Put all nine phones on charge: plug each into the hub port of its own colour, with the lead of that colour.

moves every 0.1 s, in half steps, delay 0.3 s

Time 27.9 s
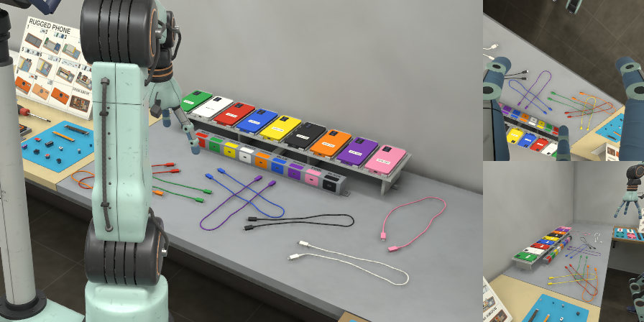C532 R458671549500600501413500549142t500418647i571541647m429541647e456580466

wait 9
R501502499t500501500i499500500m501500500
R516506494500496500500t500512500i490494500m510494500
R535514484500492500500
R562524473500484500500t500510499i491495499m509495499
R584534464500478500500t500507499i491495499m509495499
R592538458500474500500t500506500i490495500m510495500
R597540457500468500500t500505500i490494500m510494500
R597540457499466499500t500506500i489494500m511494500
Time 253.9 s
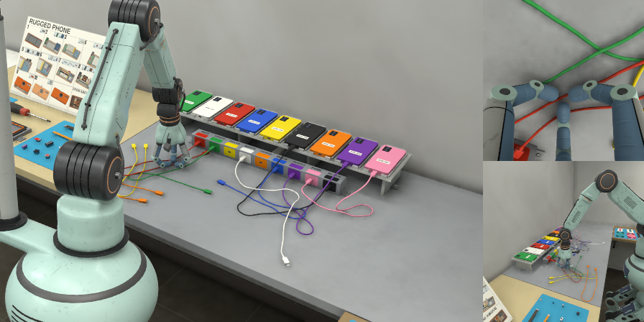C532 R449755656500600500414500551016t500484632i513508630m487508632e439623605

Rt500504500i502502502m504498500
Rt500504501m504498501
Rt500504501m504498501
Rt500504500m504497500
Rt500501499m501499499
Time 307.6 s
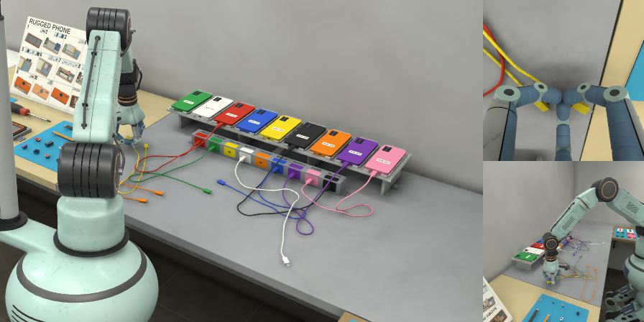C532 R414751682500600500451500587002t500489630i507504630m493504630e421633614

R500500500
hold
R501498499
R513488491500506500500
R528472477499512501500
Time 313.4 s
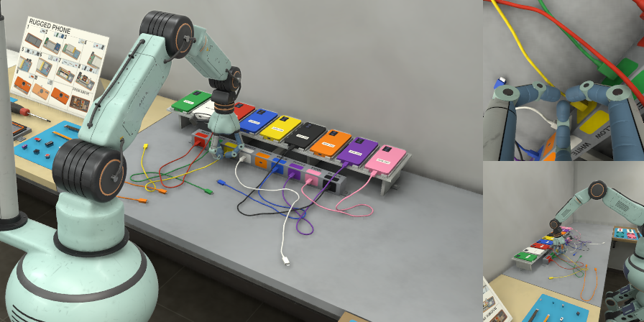C532 R487749657497599488555512583011t500486633i512506632m488507632e457633605

R500494500
R500486497
R502478485
R501472472t500498501i501500500m499500500
R494466473500496500500
R480462478501492501500t500498500
R452448474501488501500
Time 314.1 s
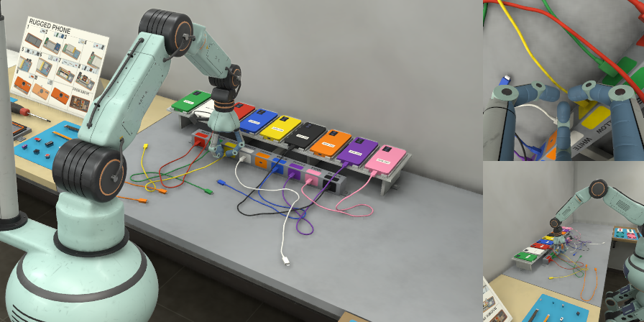C532 R487747656497599488555512583013t500486632i513508633m487508633e456631603

R426436464503482500500
R404456466504478502500
R388484473506474503500
R382500478504472502500
R382504478504472502500
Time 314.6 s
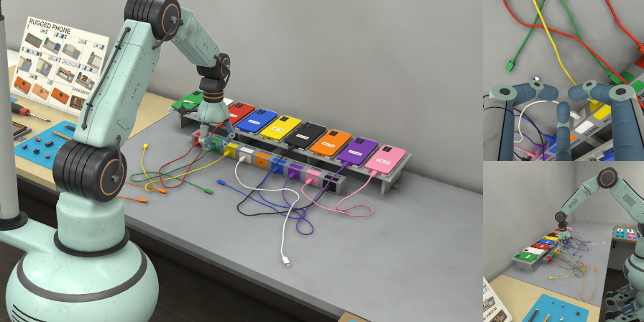C532 R478734648498599490547510588016t500484632i514508633m486508633e449616594

R382506478504472502500
R381508480504474502500
R382516484506474503500
R384524490507472502500
R390532493506472500500
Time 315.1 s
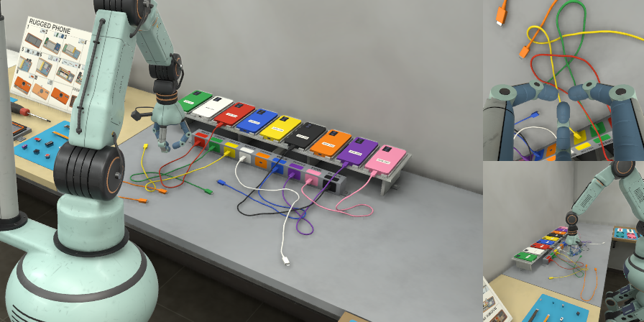C532 R446733642499600494522506597016t500484632i514508633m486508633e435606587

R403536495504476502500
R431528499504482502500
R459516500501488501500
R480506499
hold
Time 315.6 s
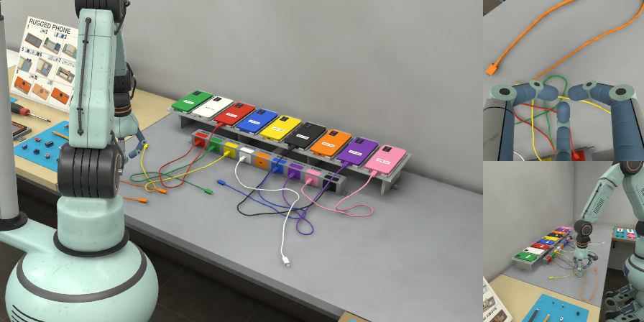C532 R415740639500600499497501600016t500484632i514508633m486508633e423606589

hold
hold
R493524495
R486548491500502500500
R488556492
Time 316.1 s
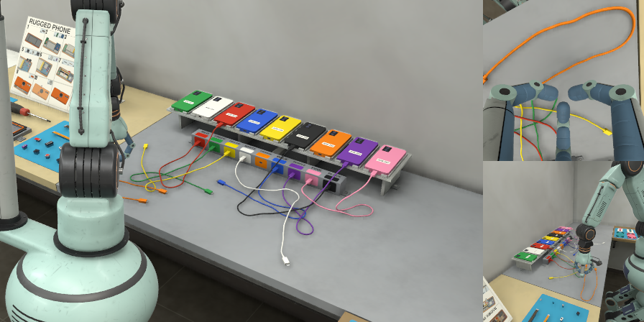C532 R409742639500600500492500600016t500484632i514508633m486508633e420607590

R492552494
R496538496
R499524499
hold
Rt500505500i501501502m505498500
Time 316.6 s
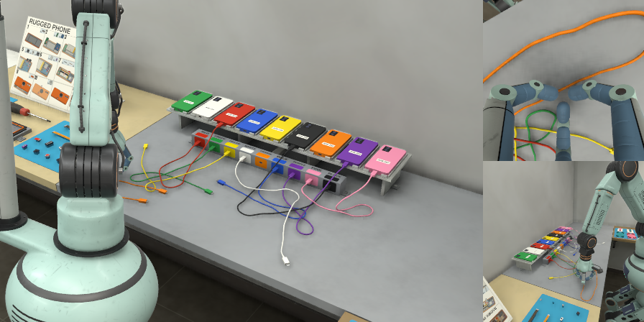C532 R407752637500600500493500600016t500484632i514508633m486508633e418613598

R501506499
Rt500505500m504498500
Rt500505500m504497500
Rt500504500m504497500
Rt500504500m504497500
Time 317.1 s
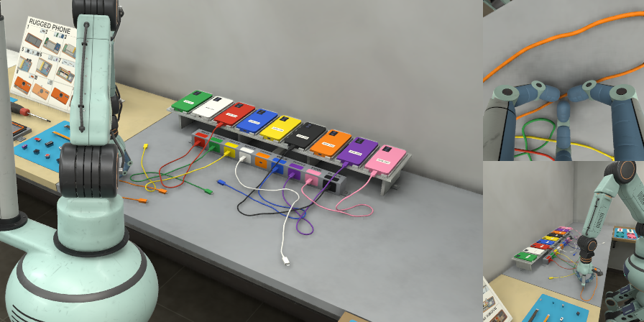C532 R406756637500600500493499600011t500487632i513507631m490506633e418615600

Rt500505500m504498500
Rm502499500
Rt500501499i500500501m502498499
Rt500504496i496498498m506496495
Rt500507495i493496496m510494493
Rt500508495i491495496m511493492
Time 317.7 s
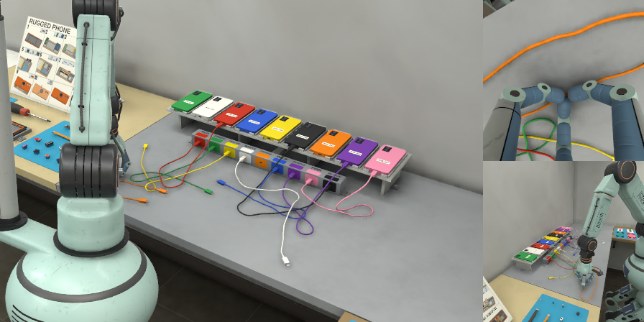C532 R406755637500600500493500600005t500493634i513508631m493505634e418615599

hold
hold
hold
R497498503500498500500
R493492504500494500500
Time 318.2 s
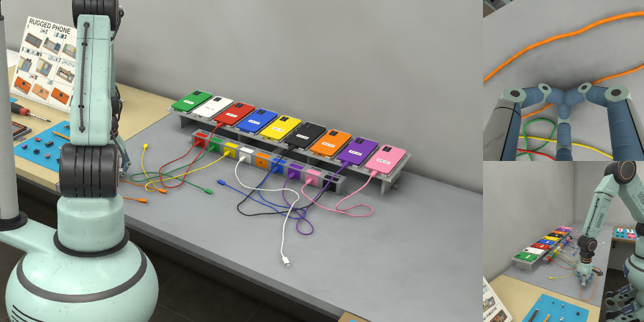C532 R406756637500600500493500600000t500493633i508504629m494505633e418615600

R479488506500486500500t500508495
R464488511500478500500t500508494
R457492512500474500500m511492491
R454496512500472500500t500508494
R454496512500470500500
R460498510500472500500
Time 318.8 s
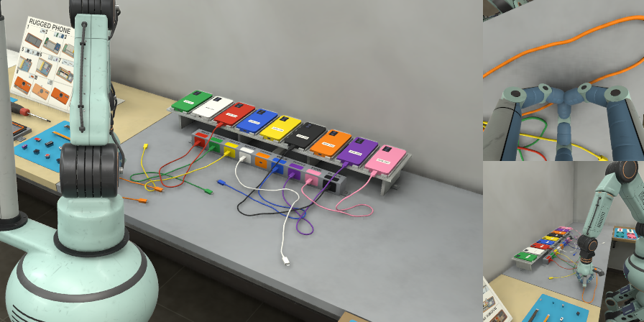C532 R402753638500600500483500598000t500493633i508504630m494505633e416614599

R471498507500478500500
R483500505499488501500
R493500504500494503500
R499500501501498501500
hold
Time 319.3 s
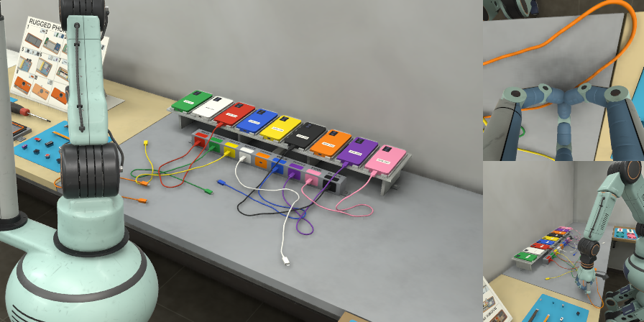C532 R391752641500600500458500591000t500493633i508504630m494505633e410616600

hold
hold
hold
R492500500499502499500
R482500498499506499500
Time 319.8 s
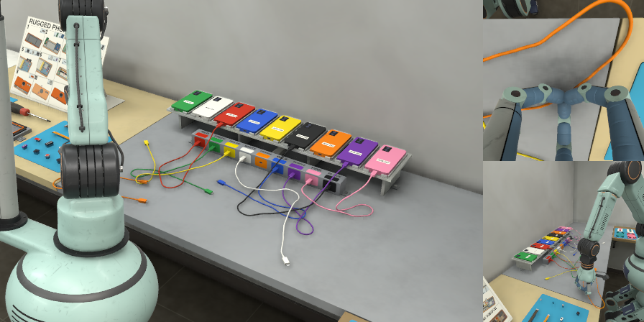C532 R390752642500600500456499590000t500493633i508504630m494505633e409616600

R468502497500510500500
R458504495500512500500
R453504497500516500500
R458502498500518500500
R469502499500514500500
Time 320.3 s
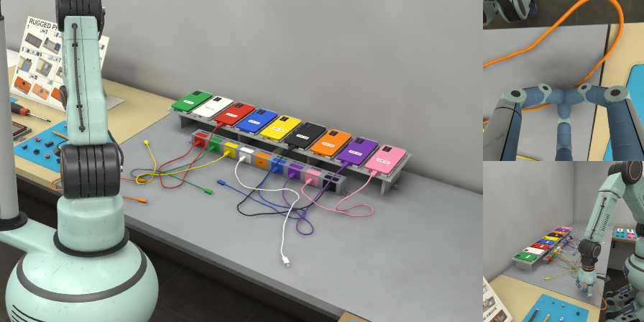C532 R386753641500600500460500592000t500493633i508504630m494505633e407616600

R482502498500508500500
hold
hold
hold
hold
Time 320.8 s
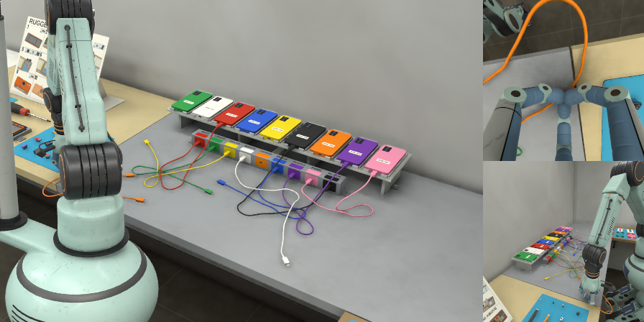C532 R376753641500600500472500596000t500493633i508504630m494505633e402618600

hold
R500502500500510500500
R500506500500522500500
R500508500500528500500
R500506500500528500500
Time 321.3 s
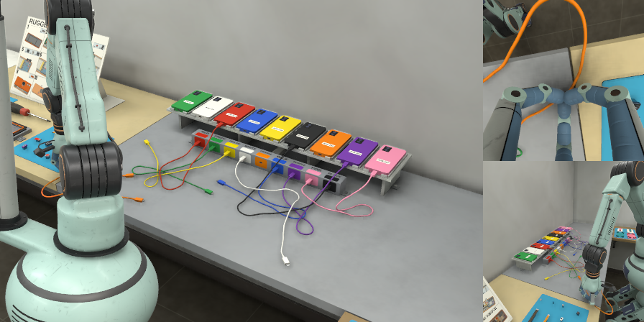C532 R376753641500600500472500596000t500493633i508504630m494505633e402618600

R500502500500516500500t500503496i499499499m506495494
R500500500500506500500t500494498i505503501m497500497
Rt500488500i508505503m491504499
Rt500488500i508505503m490505500
hold
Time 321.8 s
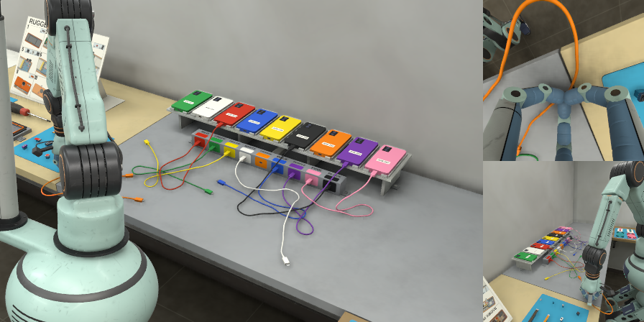C532 R376755641500600500493500600000t500493633i508504630m493505633e401619601

Rt500498500
hold
hold
hold
hold
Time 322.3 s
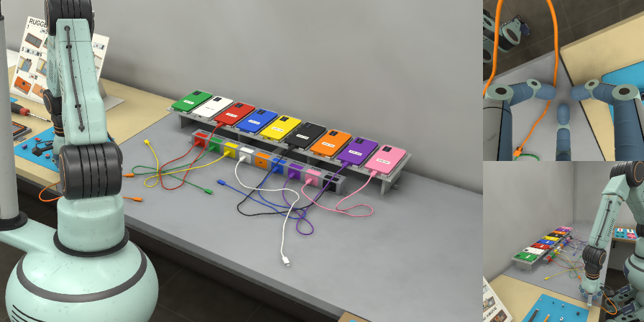C532 R376755641500600500493500600022t500481633i516509632m483510632e401619601

R500490500
R500478500t500501500m501500500
R500474500500506500500t500503499i497498499m503498499
R504476499500516500500t500503500i498499500m503498500
R521478497500532500500t500503499i497498499m503498499
R541478492500546500500t500499500i501500500m500500501
R551482491500558500500t500502499i497498499m503499499
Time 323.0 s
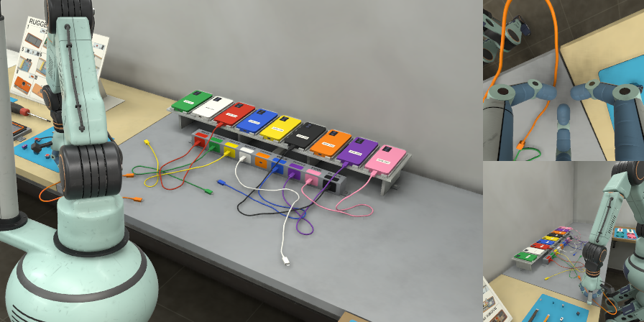C532 R376751641500600500495500600020t500482632i516509632m484509632e402616599

R556488490500566500500t500500501i500500501m500500501
R558492490500568500500t500500501
R557492488499568499500
R556492490499568499500
R557492491501570499500
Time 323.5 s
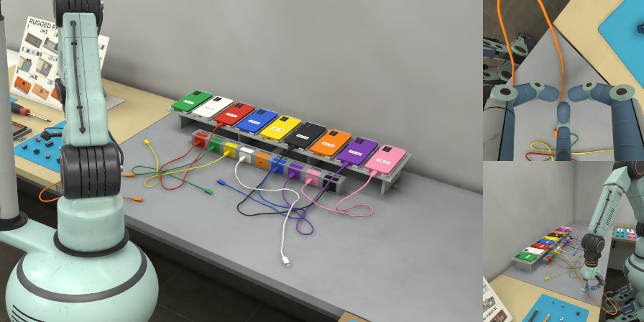C532 R387746639499600500540500592014t500485632i513507632m487508632e409611595

R557492488500570500500
R556492490499568499500
R553494489499566499500
R547494492500560500500
R536494494500546500500
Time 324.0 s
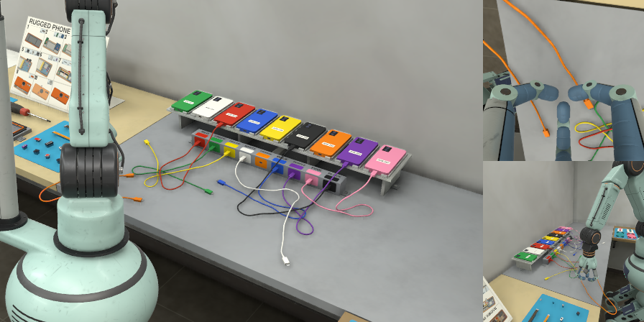C532 R403743636499600501588501547015t500484633i514508633m487508633e418607591

R523496495499528499500
R510498499500512497500
hold
R499500501500500500500
hold
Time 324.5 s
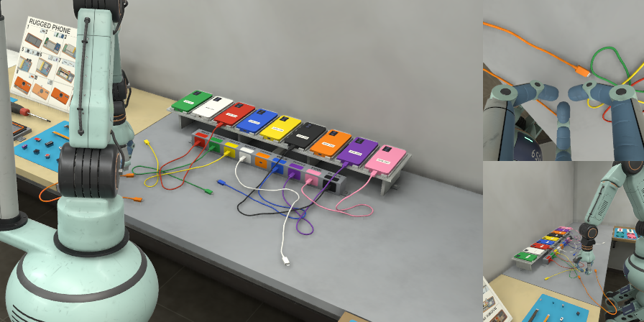C532 R414742633499600500600501501015t500484633i514508633m487508633e423606588

R500500500
R499504501
R495522518
R492540535500498500500
R492554535
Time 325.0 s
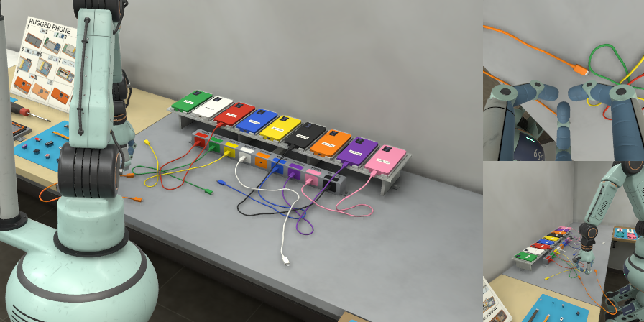C532 R414742634500600500600500499015t500484633i514508633m487508633e423605588

R493558525500498500500
R497540511
R500522503
R500510500
R501506499
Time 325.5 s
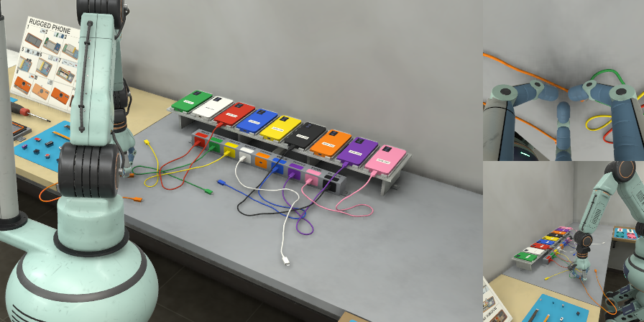C532 R412752640500600500600500500015t500484633i514508633m487508633e421614599

Rt500498502i496498500m505497500
hold
Ri496498500
Ri496497500m505497500
Ri496497500m505497500
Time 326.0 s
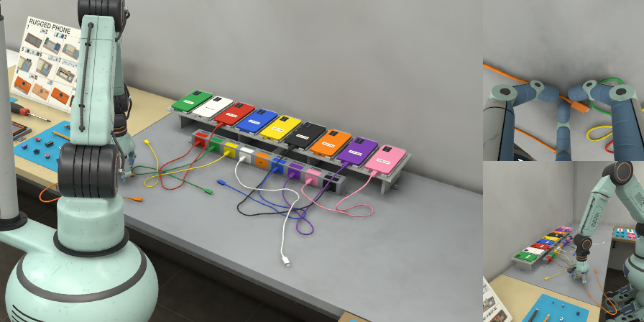C532 R412755641499600500600501501014t500485631i513507633m487507633e421616601

Ri495497500m500500499
R500506500499500499500t500499501i499500499m502499499
Rt500502500i496498497m505498497
Rt500503500i495498496m507497496
hold
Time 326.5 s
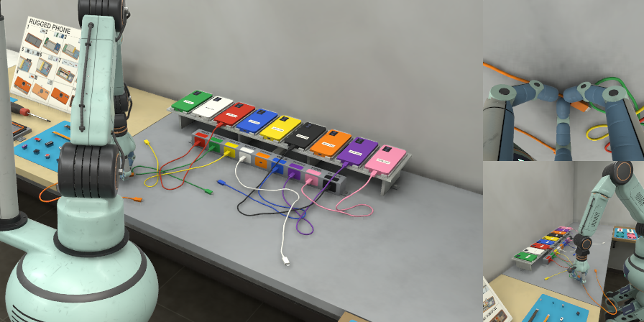C532 R412755641499600500600501501006t500484631i508504633m493504633e421616601

hold
hold
R501502499
R501496499
R501488499
R500480500t500502499
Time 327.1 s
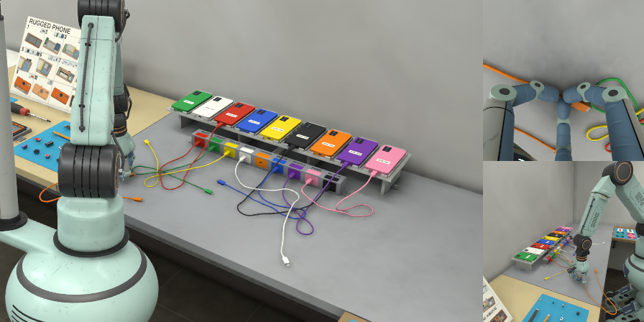C532 R412755641500600500600500501006t500485631i508504633m493504633e421616601

R500476500m506497497
R500472500
R500476500t500501500
hold
R500498500t500501500i493499497m506498496
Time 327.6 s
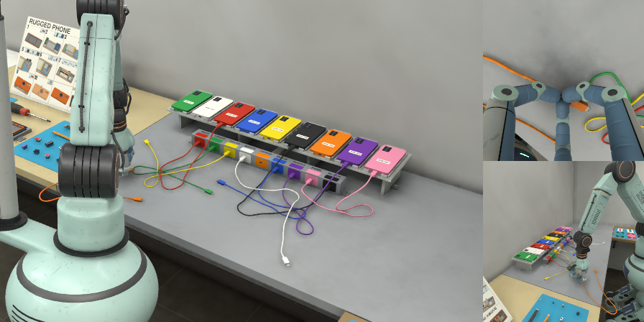C532 R412751641500600500600500501003t500487631i508502632m493502633e421614598

R500500500
hold
Rm507498496
Rt500501500
R511496498500498500500
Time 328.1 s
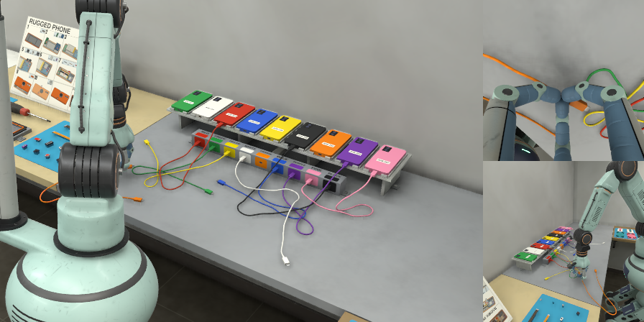C532 R412748641500600500600500501002t500487631i508501633m493502633e421612596

R529488493500494500500t500501500i493499496
R559478487500488500500
R591466481500480500500
R611462479499474501500
R620464479499468501500
R618468484500466500500t500501500
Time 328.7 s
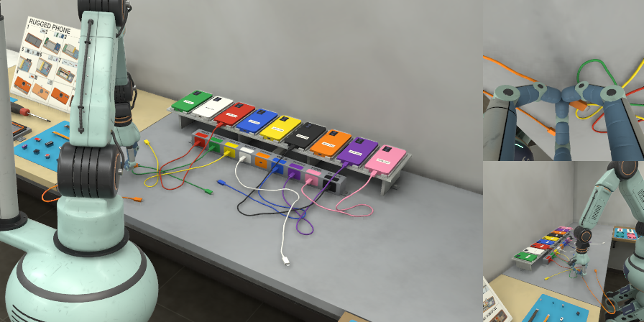C532 R417747640500600500600500504002t500488631i508501633m493502633e425609593

R622472488500464500500
R625478491500464500500
R623484495500466500500
R625492497500466500500t500501499
R628504497500464500500
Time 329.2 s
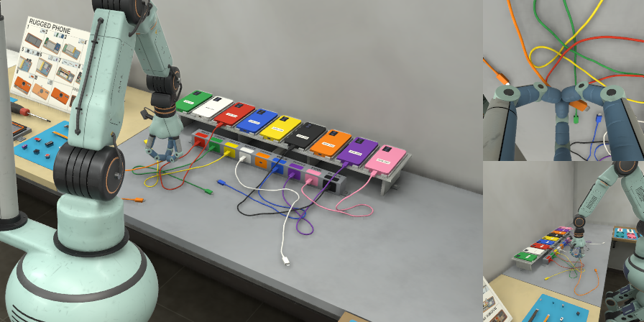C532 R452736634499600500594501535002t500488631i508501633m493502633e437605583

R625520497500464500500
R618538495499464499500
R606552503500466500500
R591562519500468500500i492499496
R568558530501472499500
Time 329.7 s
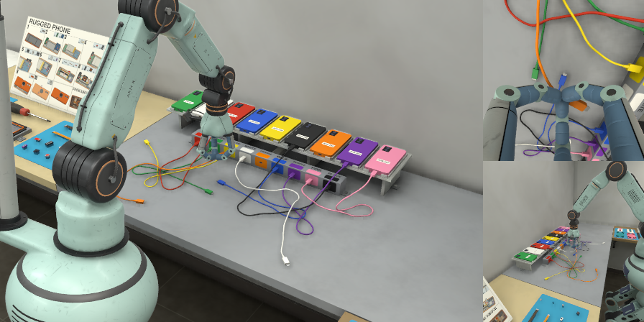C532 R487736632497600499577503564001t500489631i508501633m493502633e452611584

R540540531501480499500
R518520522501488499500
R504508510m508498496
hold
hold
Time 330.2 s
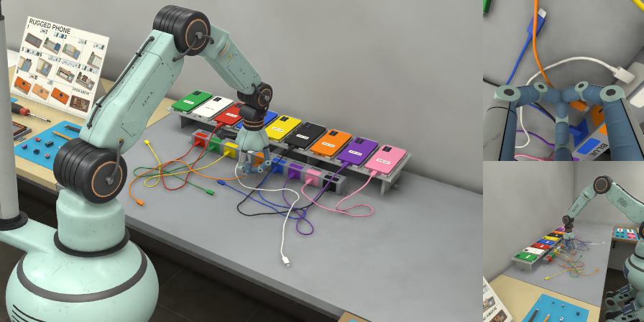C532 R509750637497600498557503582001t500489631i508501633m493501633e467627592

Rt500501500
hold
Rm508498495
hold
hold
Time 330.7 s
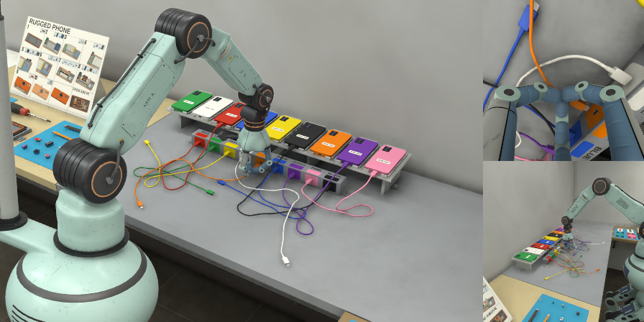C532 R509751638497600499555503583001t500489631i508501634m494501634e467628593

hold
hold
hold
hold
R504498507
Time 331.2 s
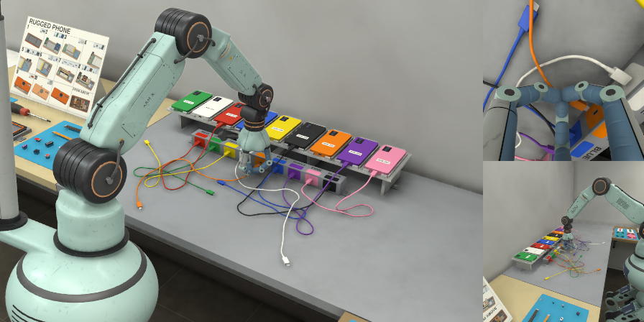C532 R509751638497600499555503583001t500489631i508501634m494501634e467628593

R506496516499502499500
R508500514
R507502507
R506502503
R506502503
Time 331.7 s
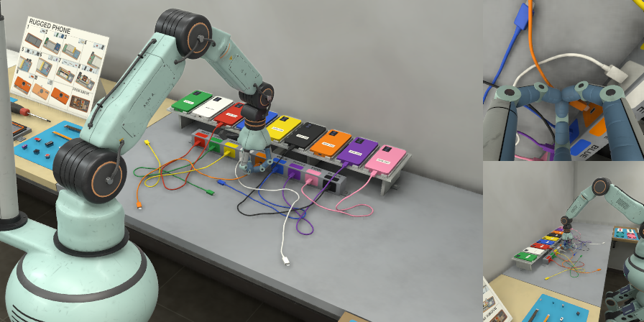C532 R510750640498600498556503583001t500489631i508501634m494501634e467629594

R504500504
R503498506
R504496507
R504496507
hold
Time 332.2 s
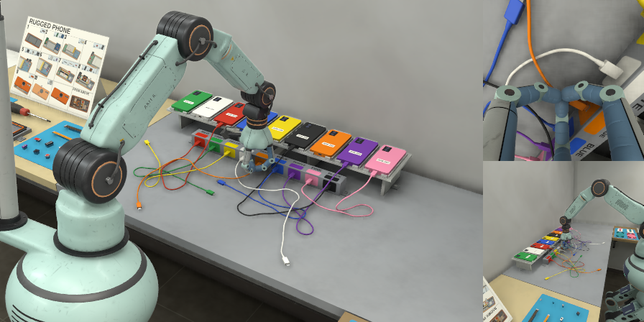C532 R511750641498600498556503583001t500489631i508501634m494501634e468630595

hold
R504498504
R504496507
R505496509t500502499
R505498509
